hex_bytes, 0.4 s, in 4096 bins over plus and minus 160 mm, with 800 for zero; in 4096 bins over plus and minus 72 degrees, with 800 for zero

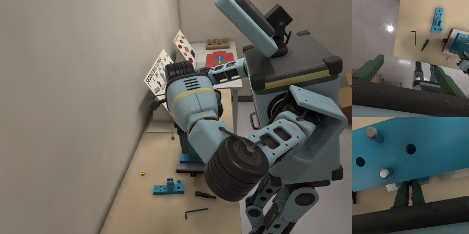R 52 757 958, -22 97 3, 15 0 99, 9. L -14 469 646, 2 100 -1, 15 1 99, 110. Base. Camera 851, -6 52 86, 99 11 0

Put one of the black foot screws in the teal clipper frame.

7FD7FA8507F781F7FEFEE800800800800800800000800800800
